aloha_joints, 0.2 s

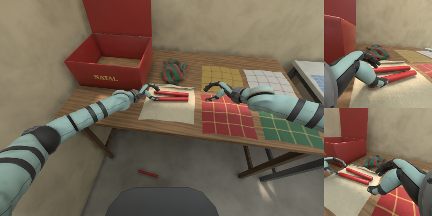R joints 48 75 -57 109 54 -20 86, 540 -203 928, 13 69 -71, 99 -5 13, 42, tips 12 12 104, 18 66 105, 3 67 105. L joints 52 36 -57 75 68 -11 56, 612 24 855, 7 -83 -56, -99 2 -15, 42, tips 12 -12 104, 17 -67 105, 3 -67 105. Torso joints 244. Base. Head 0 46. Camera 137 -2 1362, 60 0 -80, 0 -100 0
[0.914, 0.621, -0.994, 1.308, 1.189, -0.198, 0.977, 0.53, 0.012, -0.012, 0.104, 0.017, -0.067, 0.105, 0.003, -0.067, 0.105, 0.841, 1.302, -0.999, 1.899, 0.951, -0.343, 1.509, 0.52, 0.012, 0.012, 0.104, 0.018, 0.066, 0.105, 0.003, 0.067, 0.105, 0.244, 0.000, 0.000, 0.000, 0.001, 0.799]

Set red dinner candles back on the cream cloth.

[0.938, 0.601, -1.072, 1.236, 1.233, -0.108, 0.916, 0.52, 0.012, -0.012, 0.104, 0.017, -0.067, 0.105, 0.003, -0.067, 0.105, 0.841, 1.302, -0.998, 1.900, 0.950, -0.342, 1.509, 0.53, 0.013, 0.012, 0.104, 0.017, 0.066, 0.105, 0.003, 0.067, 0.105, 0.244, 0.000, 0.000, 0.000, 0.000, 0.799]
